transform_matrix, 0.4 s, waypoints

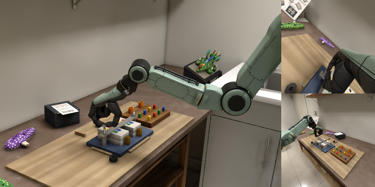R 555 428 904, 0 0 -100, 88 48 0, 5, tips 23 38 128, 24 71 130, 8 54 76, -14 52 67. Base. Camera -459 1140 1477, 71 -62 -33, -64 -76 5
matrix: -0.483 0.876 -0.002 0.555 0.876 0.483 -0.001 0.428 0.000 -0.003 -1.000 0.904; gripper: 0.005; thumb: 0.023 0.038 0.128; index: 0.024 0.071 0.130; middle: 0.008 0.054 0.076; ring: -0.014 0.052 0.067
base: 0.000 0.000 0.000

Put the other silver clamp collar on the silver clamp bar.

matrix: -0.482 0.875 0.030 0.555 0.876 0.483 -0.003 0.428 -0.017 0.025 -1.000 0.900; gripper: 0.000; thumb: 0.023 0.045 0.125; index: 0.025 0.064 0.127
